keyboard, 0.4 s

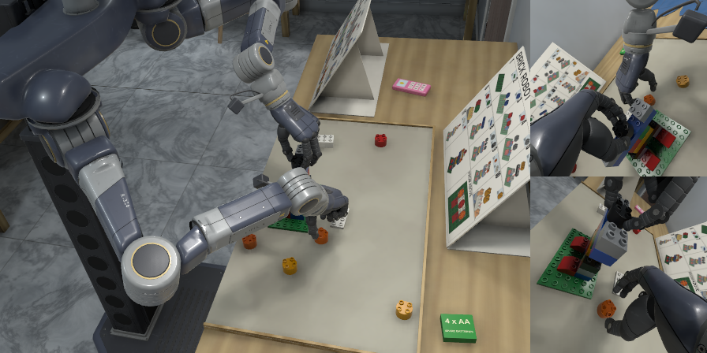R 39 918 856, 0 100 0, 50 0 87, 43, tips 15 18 124, 24 76 125, 6 76 125, -10 40 66, -21 39 59. L 0 818 963, 0 100 0, -79 0 61, 23, tips 15 -26 124, 24 -65 125, 7 -64 125, -10 -43 56, -22 -42 51. Base. Camera 976, -6 67 74, 100 9 0

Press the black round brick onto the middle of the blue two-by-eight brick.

L> f6 w1 x15
